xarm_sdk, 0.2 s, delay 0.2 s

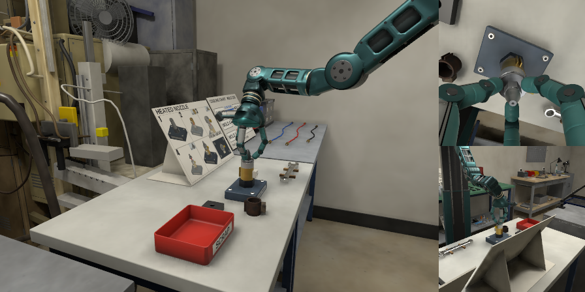R 578 103 134, 0 0 -100, 23 -97 0, 26, tips 0 -21 152, 19 11 153, -19 11 153. Base. Camera 46 781 369, 68 -70 -24, -72 -70 0
arm.set_servo_cartesian([578.0, 102.8, 133.7, 179.9, 0.0, 13.1])
arm.set_gripper_position(152)
arm.move_thumb(0.0, -21.3, 152.3)
arm.move_index(18.9, 10.9, 152.6)
arm.move_middle(-18.5, 10.7, 152.6)
base.move(0.0, 0.0, 0.0)

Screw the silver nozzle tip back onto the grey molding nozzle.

arm.set_servo_cartesian([578.0, 102.9, 134.2, 179.8, 0.2, 13.6])
arm.set_gripper_position(128)
arm.move_thumb(0.0, -18.3, 152.3)
arm.move_index(15.9, 8.9, 152.6)
arm.move_middle(-15.6, 8.7, 152.6)
